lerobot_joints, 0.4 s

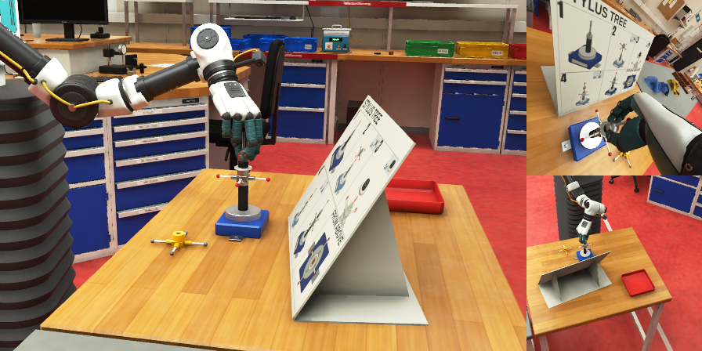R joints 42 -7 71 -37 -92 54, 601 -256 155, -1 1 -100, 52 -85 -1, 14, tips 14 34 124, 23 62 124, 6 64 125, -11 43 56, -22 42 51. Torso joints 408. Base. Camera 620 -1397 437, 2 96 -28, 100 -1 2
{"j1.pos": 42.0, "j2.pos": -7.4, "j3.pos": 70.9, "j4.pos": -37.4, "j5.pos": -92.3, "j6.pos": 53.9, "grip.pos": 14, "thumb_x.pos": 14.4, "thumb_y.pos": 33.8, "thumb_z.pos": 123.9, "index_x.pos": 23.4, "index_y.pos": 61.6, "index_z.pos": 124.4, "middle_x.pos": 6.1, "middle_y.pos": 63.5, "middle_z.pos": 124.7, "ring_x.pos": -10.6, "ring_y.pos": 43.1, "ring_z.pos": 56.0, "little_x.pos": -22.1, "little_y.pos": 41.8, "little_z.pos": 50.7, "t1.pos": 408.1, "forward.pos": 0.0, "left.pos": 0.0, "turn_left.pos": 0.0}

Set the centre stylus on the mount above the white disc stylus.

{"j1.pos": 56.4, "j2.pos": -8.1, "j3.pos": 42.2, "j4.pos": -41.6, "j5.pos": -105.5, "j6.pos": 96.7, "grip.pos": 0, "thumb_x.pos": 15.7, "thumb_y.pos": 51.5, "thumb_z.pos": 117.8, "index_x.pos": 22.1, "index_y.pos": 54.6, "index_z.pos": 121.8, "middle_x.pos": 5.6, "middle_y.pos": 52.4, "middle_z.pos": 120.0, "ring_x.pos": -10.8, "ring_y.pos": 43.4, "ring_z.pos": 55.9, "little_x.pos": -21.7, "little_y.pos": 41.8, "little_z.pos": 50.6, "t1.pos": 408.1, "forward.pos": -0.1, "left.pos": 0.2, "turn_left.pos": 0.0}
